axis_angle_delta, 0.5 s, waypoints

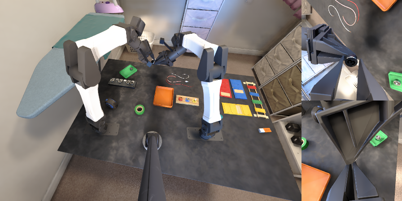R 455 7 898, -17 77 -62, 93 32 15, 5. L 445 21 914, 37 -48 -79, -19 80 -57, 33. Camera -94 3 1368, 50 3 -87, 5 -100 0

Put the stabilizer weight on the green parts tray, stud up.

right position: 0.0 0.3 0.5; rotation: 0.24 -0.79 0.56 23.2; gripper: 0.0
left position: -1.0 1.3 2.5; rotation: 0.13 -0.46 -0.88 13.1; gripper: 4.4
